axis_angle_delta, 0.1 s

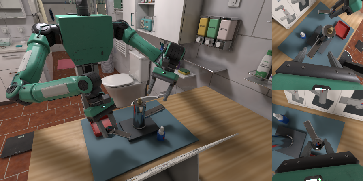R 731 -106 90, 40 17 -90, 38 -93 0, 43. L 694 145 164, 12 -47 -87, -92 -39 8, 75. Base. Camera 1172 -239 531, -76 43 -49, 49 87 1

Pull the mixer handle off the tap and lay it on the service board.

right position: 0.3 -1.6 -3.6; rotation: 0.02 -0.06 -1.00 7.5; gripper: 3.3
left position: -1.1 -3.0 2.6; rotation: 0.23 0.11 0.97 20.0; gripper: 7.8
base: 0.0 0.0 0.0
